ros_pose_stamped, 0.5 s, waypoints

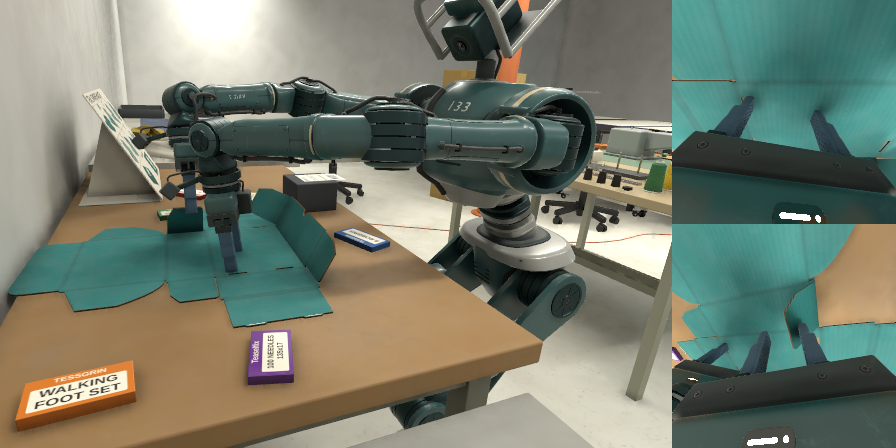R 628 -55 69, -1 24 -97, 3 -97 -25, 40. L 559 80 16, -12 2 -99, -19 -98 0, 80. Base. Camera 619 817 319, -31 -90 -31, -95 31 4
right_pose: {position: {x: 0.6278, y: -0.0549, z: 0.0686}, orientation: {x: -0.992, y: -0.018, z: 0.004, w: 0.123}}
right_gripper: {position: 0.0403}
left_pose: {position: {x: 0.5593, y: 0.0801, z: 0.0157}, orientation: {x: -0.993, y: 0.096, z: 0.062, w: 0.005}}
left_gripper: {position: 0.0798}
base: {forward: 0.0000, left: 0.0000, turn_left: 0.000}

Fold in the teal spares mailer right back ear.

right_pose: {position: {x: 0.6281, y: -0.0256, z: 0.0362}, orientation: {x: -0.989, y: -0.018, z: 0.005, w: 0.144}}
right_gripper: {position: 0.0402}
left_pose: {position: {x: 0.5594, y: 0.0803, z: -0.0015}, orientation: {x: -0.992, y: 0.102, z: 0.068, w: -0.002}}
left_gripper: {position: 0.0800}
base: {forward: 0.0001, left: -0.0001, turn_left: 0.000}
